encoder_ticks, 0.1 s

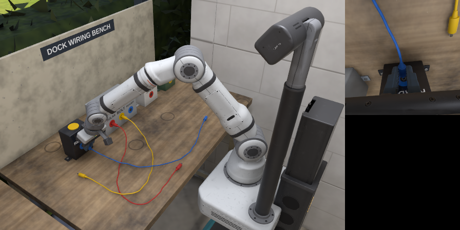R joints -35 31 95 -23 35 51, 608 328 939, 41 2 -91, -3 100 1, 13. Torso joints 437. Camera -219 873 1761, 48 -65 -58, -81 -59 -1
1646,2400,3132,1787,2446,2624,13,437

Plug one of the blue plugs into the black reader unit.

1650,2409,3118,1792,2449,2615,0,437
